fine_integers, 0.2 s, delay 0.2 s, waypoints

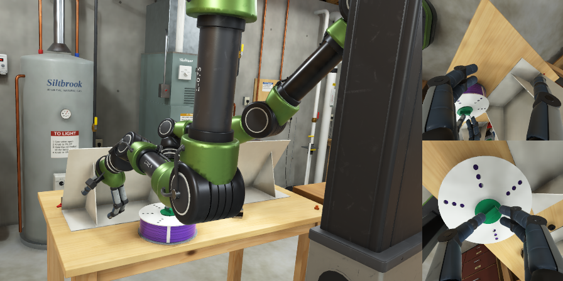R 593 -31 965, 10 -6 -99, 84 -54 12, 23, tips 0 -21 145, 12 19 147, -12 20 147. L 559 201 1002, 34 -2 -94, 87 39 30, 99, tips 0 82 142, 12 -34 147, -12 -34 147. Base. Camera -352 569 1379, 77 -62 -17, -62 -78 7
59287,-3103,96468,26670,14578,904,2334,0,-2086,14525,1151,1939,14652,-1152,1978,14689,55899,20122,100175,15683,23624,2523,9947,0,8240,14240,1151,-3395,14681,-1151,-3439,14682,0,0,0

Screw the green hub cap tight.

59400,-3039,96561,17410,25216,1560,2307,0,-2067,14528,1151,1954,14655,-1152,1993,14684,55859,20090,100203,15719,23583,2499,10001,0,8232,14246,1151,-3407,14674,-1151,-3451,14675,-29,19,-2
